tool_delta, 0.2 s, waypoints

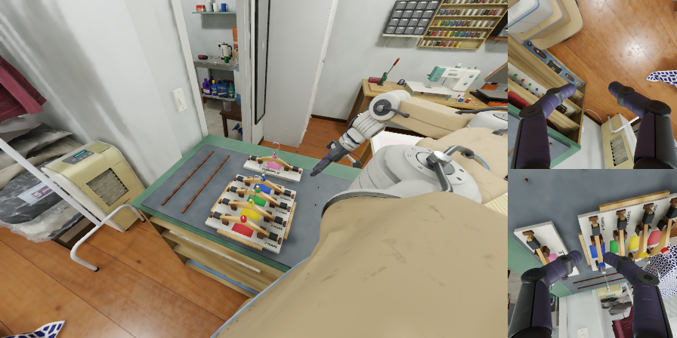R 239 458 480, -46 88 7, -51 -20 -83, 27, tips 0 -22 146, 0 22 147. L -436 420 -30, 0 100 -1, -91 0 -42, 41, tips 0 29 146, 0 -29 146. Base. Head -48 43. Camera 649, 0 68 73, 100 0 0

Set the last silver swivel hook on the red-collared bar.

R548461485509501465500t500500500i500500500 L500500500i500499500 B500500500
